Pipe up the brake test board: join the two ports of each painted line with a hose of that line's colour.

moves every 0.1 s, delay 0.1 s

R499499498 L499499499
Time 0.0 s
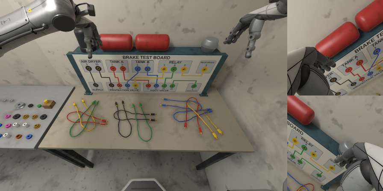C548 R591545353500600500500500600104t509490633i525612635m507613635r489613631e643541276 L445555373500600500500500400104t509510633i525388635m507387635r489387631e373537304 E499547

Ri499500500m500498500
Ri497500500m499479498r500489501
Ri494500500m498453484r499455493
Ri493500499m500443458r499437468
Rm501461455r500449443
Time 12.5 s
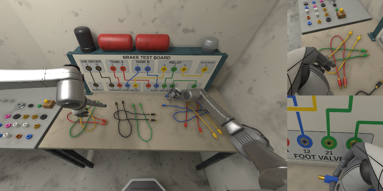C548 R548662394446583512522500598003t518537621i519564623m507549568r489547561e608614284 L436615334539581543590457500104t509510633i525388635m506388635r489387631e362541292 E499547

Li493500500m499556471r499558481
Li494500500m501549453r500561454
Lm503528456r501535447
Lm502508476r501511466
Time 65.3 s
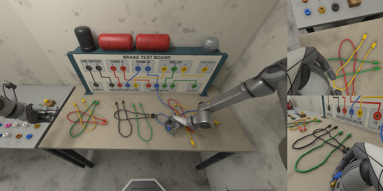C548 R537664323451581468444499583000t518542622i520560623m507547575r489544566e615550313 L390618329571556543562422500012t516469622i518429623m507453580r489457571e347577224 E499547

Rr500500502
Rm500500502 L500500499
hold
R500499499r500500501
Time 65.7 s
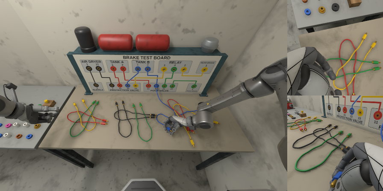C548 R537665323451581468444499583000t518542622i520560623m507547577r489544568e614551313 L389619329571556543562421500012t516469622i518429623m507453580r489457571e347577224 E499547

R500499499m500500501
hold
hold
R500505499t500499500i500501500m500500501r500500501
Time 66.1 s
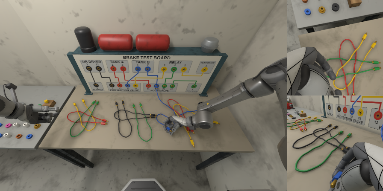C548 R536665323451581468444499583000t518542622i520560623m507547577r489544569e614551313 L389619329571556543562421500012t516469622i518429623m507453580r489457571e347577224 E499547

R500511499m500500502e499512500
R501512499t499495500i499505500r500500502e500514499
R502509499t498491500i498509500m500501502e503511497
R501505499t498487500i498513500e500508499
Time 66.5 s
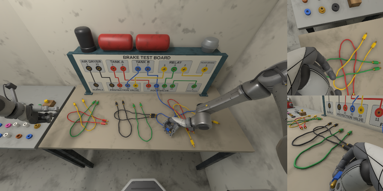C548 R536669323451581467444499583003t517537622i519565623m507547579r489544571e615555312 L389618329571556543562421500012t516469622i518429623m507453580r489457571e347577224 E499547

Rt498487500i498515500m500500502e499504500
R501500499t498488500i497516499
Rt498490501i497516499
Rt498490504i498517502m499500500
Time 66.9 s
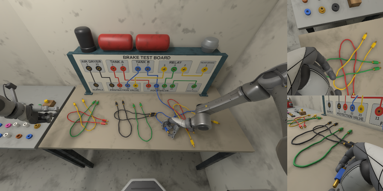C548 R536670323451581468444499583025t515523622i516582623m507547581r489544571e615556312 L389618329571556543562421500012t516469622i518429623m507453580r489457571e347577224 E499547

Ri499512503
Ri499507503
Ri501498502
Ri501492501m501500499
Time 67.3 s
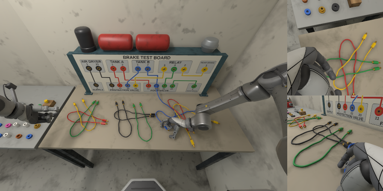C548 R536670323451581468444499583041t513515626i515597627m506547581r489544571e615556312 L389618329571556543562421500012t516469622i518429623m507453580r489457571e347577224 E499547

R501499499i501491500
hold
Ri500497500
hold
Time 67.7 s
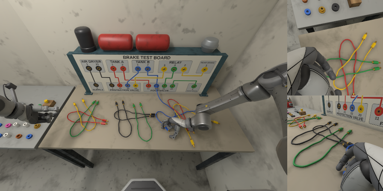C548 R537670323451581468444499583036t513515626i516587627m507547580r489544571e615556312 L389618329571556543562421500012t516469622i518429623m507453580r489457571e347577224 E499547

hold
hold
R501488499
R501475500
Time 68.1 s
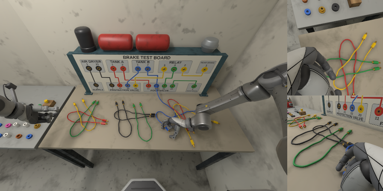C548 R537668323451581468444499583036t513514626i516586627m507547580r489544571e615554312 L389618329571556543562421500012t516469622i518429623m507453580r489457571e347577224 E499547

R500458502e509466495
R499448504e506454495
R498442505e499447497
R497443506e496445496
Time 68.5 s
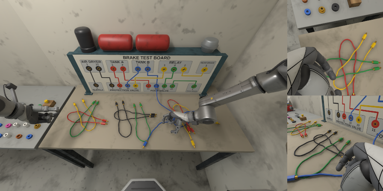C548 R536652325451581468444499583036t513514626i516586627m507547580r489544571e619543309 L389618329571556543562422500012t516469622i518429623m507453580r489457571e347577224 E499547

R495444508499501500500e494447494
R495448509499503500500e492451493
R496458508498509499500e505468486
R496469505498515498500e523494477
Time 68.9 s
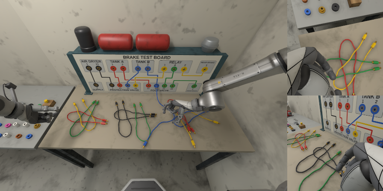C548 R534629329450581469447500585036t513514626i516586627m507547580r489544571e618522306 L389618329571556543562421500012t516469622i518429623m507453580r489457571e347577224 E499547

R497477502497518497500e538522469
R498479502497518497500e543538465
R499480503497519498500e534537471
R499480505498520498500e517525484
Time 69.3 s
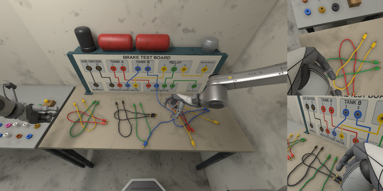C548 R532620331447582479470506595036t513514626i516586627m507547580r489544571e631527294 L389618329571556543562422500012t516469622i518429623m507453580r489457571e347577224 E499547

R497479506498520498500e507512494
R495480506497520498500
R495482505497520498500
R496483505497519498500
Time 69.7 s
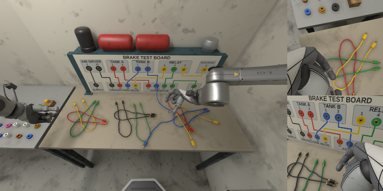C548 R531612334445583490499511599036t513514626i516586627m507547580r489544571e636534289 L389618330571556543562421500012t516469622i518429623m507453580r489457571e347577224 E499547

R496484505496519499500
R496485505496519499500
R496486505496519499500
R495487504496519499500
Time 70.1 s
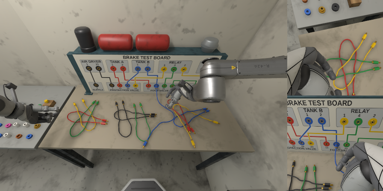C548 R529605337446584502530516594036t513514626i516586627m507547580r489544571e631533296 L389618330571556543562422500012t516469622i518429623m507453580r489457571e347577224 E499547

R495488504496520500500
R495489504496520500500
R496490505496519500500e476495521
R496491505496519500500
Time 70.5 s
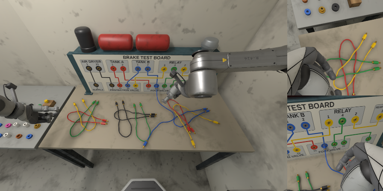C548 R528601340447584512552521583036t513514626i516586627m507547580r489544571e625533302 L389618330571556543562422500012t516469622i518429623m507453580r489457571e347577224 E499547

R496492505496519501500
R495492504496519501500
R496493504496519501500
R496495504497519502500
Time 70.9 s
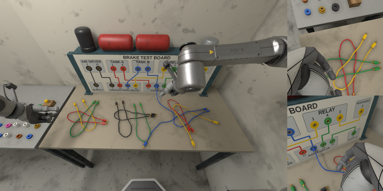C548 R526598343450584521572526564036t513514626i516586627m507547580r489544571e616532310 L389619329571556543562422500012t516469622i518429623m507453580r489457571e347577224 E499547

R496496504497519502500e477494514
R496497504497520502500e476493514
R496497504497520502500
R496499504497519503500
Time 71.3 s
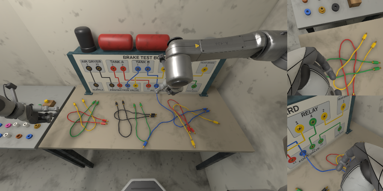C548 R524596345456584532587532537036t513514626i516586627m507547580r489544571e606530317 L389619329571556543562422500012t516469622i518429623m507453580r489457571e347577224 E499547

R497500504498519503500
R497501503498519504500
R497501503498519504500
R496505503498519503500
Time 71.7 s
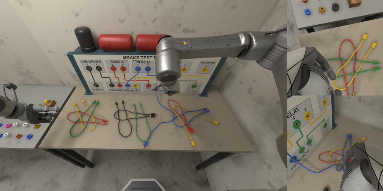C548 R522597348462583540592537511036t513514626i516586627m507547580r489544571e599533321 L390619329571556543562422500012t516469622i518429623m507453580r489457571e347577224 E499547

R494521506499513502500
R492538508
R495540506500501501500
R498531501
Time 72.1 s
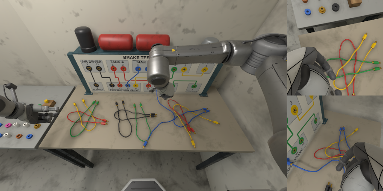C548 R520607351465583544592539499036t513514626i516586627m507547580r489544571e595539324 L390619329571556543562422500012t516469622i518429623m507453580r489457571e347577224 E499547

R501516498
R501505498
hold
hold
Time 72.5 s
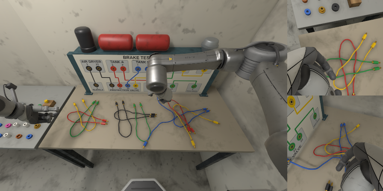C548 R519613351465583544592539499036t513514626i516586627m507547580r489544571e593544325 L390618329571556543562422500012t516469622i518429623m507453580r489457571e347577224 E499547

hold
B501494499
B502481498
B503466498
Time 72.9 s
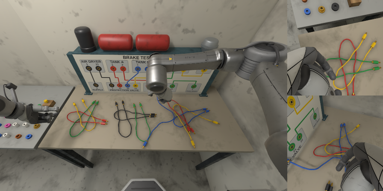C548 R520613351465583544592539499036t513514626i516586627m507547580r489544571e594544325 L390619329571556543562421500012t516469622i518429623m507453580r489457571e348577224 E499547

B503454497
B504444495
B505438494
B506437495
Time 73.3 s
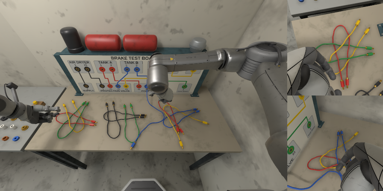C548 R521614351465583544592539499036t513514626i516586627m507547580r489544571e591544324 L391618329571556543562422500012t516469622i518429623m507453580r489457571e344577224 E499547

B505440495
B504445495
B504454496
B503467497
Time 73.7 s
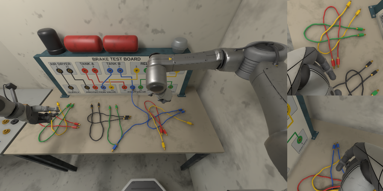C548 R519614351465583544592539499036t513514626i516586627m507547580r489544571e590544324 L389618329571556543562422501012t516469622i518429623m507453580r489457571e344577223 E499547

B502482498
hold
hold
hold
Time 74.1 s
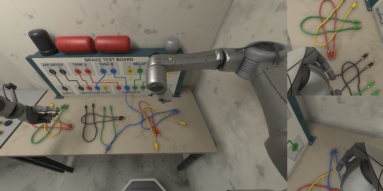C548 R519613351465583544592539499036t513514626i516586627m507547580r489544571e593544325 L389619329571556543562422500012t516469622i518429623m507453580r489457571e347577224 E499547

hold
hold
hold
hold
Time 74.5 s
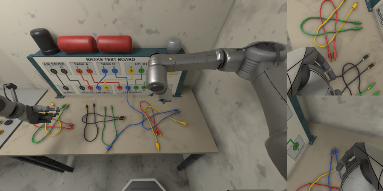C548 R520613351465583544592539499036t513514626i516586627m507547580r489544571e594544325 L390618329571556543562422500012t516469622i518429623m507453580r489457571e347577224 E499547

hold
hold
hold
L504499498500496501500
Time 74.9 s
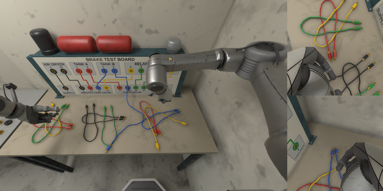C548 R519613351465583544592539499036t513514626i516586627m507547580r489544571e594544325 L390619329571556543562421500012t516469622i518429623m507453580r489457571e347577224 E499547

L507499497500492503500
L509500495500487505500
L510500494500484506500
L511501494499482506500
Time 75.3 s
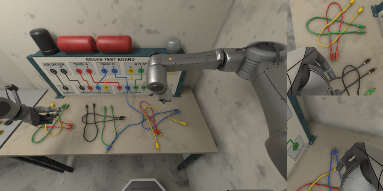C548 R519613351465583544592539499036t513514626i516586627m507547580r489544571e593544325 L392619328559560554565425511012t516469622i518429623m507453580r489457571e347575224 E499547

L512502495499481506500
L514503495498481506500
L516503494497481507500
L517503493497481506500e506517534
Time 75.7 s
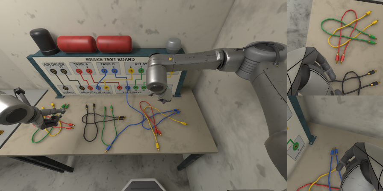C548 R519613351465583544592539499036t513514626i516586627m507547580r489544571e593544325 L395621327540565565566431528012t517469622i518429623m507453580r489457571e346575230 E499547

L518504493497481506500
L520505493497481506500e512523543
L521505494496481506500e511514549
L521506494495481505500e513509551
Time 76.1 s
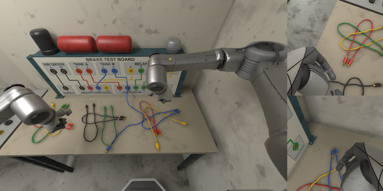C548 R519613351465583544592539499036t513514626i516586627m507547580r489544571e593544325 L402623325513570570561439550012t517469622i518429623m507453580r489457571e351583249 E499547

L521506494495481505500e516507552
L523507494495481504500e516500553
L524508494495481504500e516485558
L523508494494481504500e517476559
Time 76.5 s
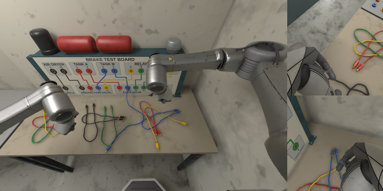C548 R519613351465583544592539499036t513514626i516586627m507547580r489544571e593544324 L409626322492574567550445567012t517469622i518429623m507453580r489457571e355584264 E499547

L522508493493481503500e520477554
L523509493493481503500e523485548
L524510494493481503500e525494542
L524510494493481502500e526498536
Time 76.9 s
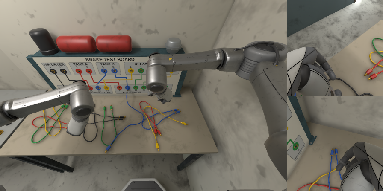C548 R519613351465583544592539499036t513514626i516586627m507547580r489544571e593544324 L418631319468577555530454583012t517469622i518429623m507453580r489457571e366576290 E499547

L524511494493481501500e525501530
L523511494493481501500e524499527
L522511494493481501500e523498524
L522511495494481501500e521498521
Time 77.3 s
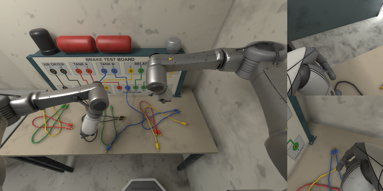C548 R519613351465583544592539499036t513514626i516586627m507547580r489544571e593544324 L426636316453581536507463593012t517469622i518429623m507453580r489457571e376576301 E499547

L521512495494481501500e519496519
L521512495494481500500e517494517
L520512495493481499500e516494515
L519513496493481499500e513495512
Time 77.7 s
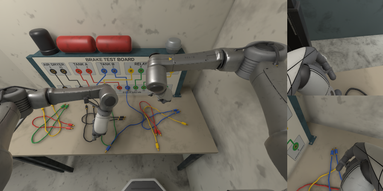C548 R519613351465583544592539499036t513514626i516586627m507547580r489544571e593544324 L434640314445582518485470594012t517469622i518429623m507453580r489457571e382574307 E499547

L517513496494481499500e511501508
L516513496494481498500
L516514496494481497500
L515514496494481497500
